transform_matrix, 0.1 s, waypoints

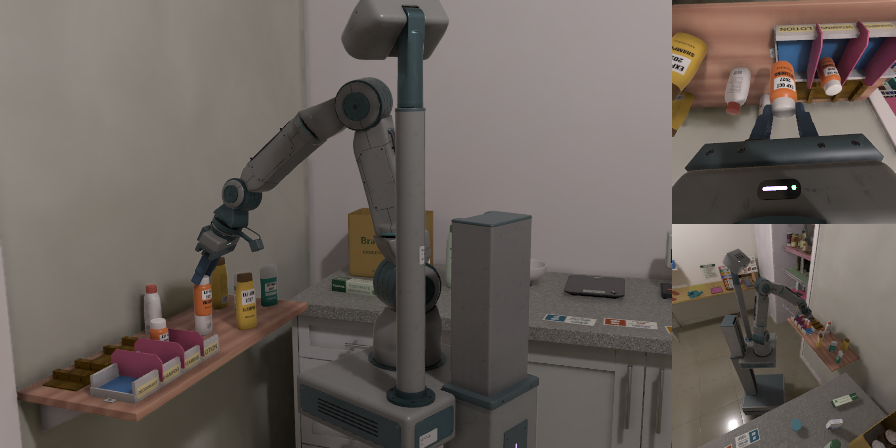R 488 222 1110, 44 23 -87, -46 89 0, 32. Base. Camera -866 1088 1501, 71 -68 -17, -69 -72 -2
matrix: -0.769 -0.461 0.443 0.488 -0.399 0.887 0.232 0.222 -0.500 0.001 -0.866 1.110; gripper: 0.032
base: 0.000 0.000 0.000

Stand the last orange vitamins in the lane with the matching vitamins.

matrix: -0.743 -0.514 0.429 0.455 -0.446 0.858 0.256 0.285 -0.500 -0.001 -0.866 1.118; gripper: 0.024
